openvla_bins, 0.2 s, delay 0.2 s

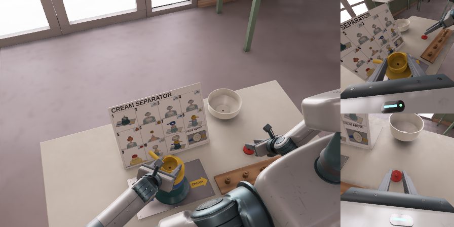R 369 138 1520, -27 4 96, 90 -35 27, 36. L -1 198 1311, 34 -20 92, 91 31 -27, 67. Camera 2130, -2 -63 -77

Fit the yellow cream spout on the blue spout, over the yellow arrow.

128 128 128 128 128 128 71 128 129 128 126 129 128 164
